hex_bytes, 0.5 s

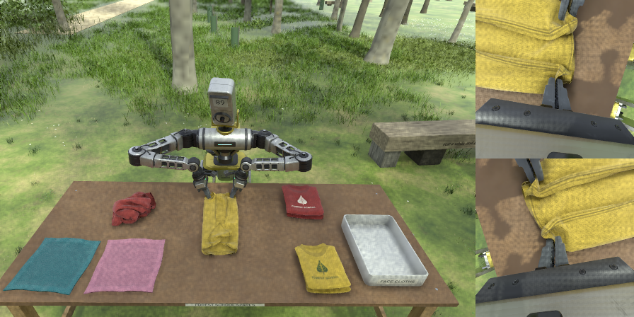R -134 1045 1233, 34 94 -5, 1 -5 -100, 5. L -8 1045 1241, -34 94 -6, -2 6 100, 3. Base. Camera 1803, 1 54 84, 100 -2 0

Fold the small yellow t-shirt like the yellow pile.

90291356680D7DF81EFFF8D76E855E7D57F07F3F21800800800
